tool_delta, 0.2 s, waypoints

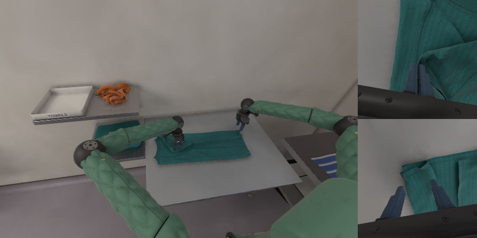R 473 874 883, 0 100 0, 12 0 -99, 50. L 4 899 686, 3 98 -21, -12 21 97, 3. Base. Camera 966, 1 67 74, 100 -2 0

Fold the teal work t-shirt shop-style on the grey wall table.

R500500500 L497497506501498496498 B500500500
